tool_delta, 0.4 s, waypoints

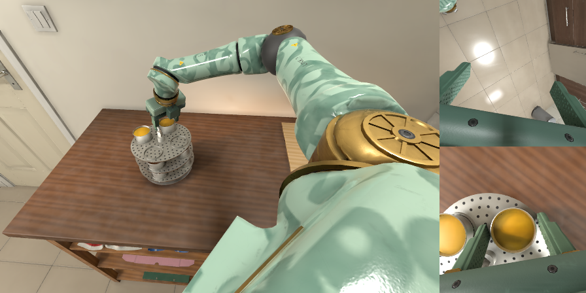R -182 444 549, -22 94 25, 75 -1 66, 66. L -373 281 -64, -13 86 -50, -56 -48 -68, 110. Base. Head -53 46. Camera 609, 0 72 70, 100 0 0

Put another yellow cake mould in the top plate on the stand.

R492509462500500500500 L500500500501499499500 B500500500
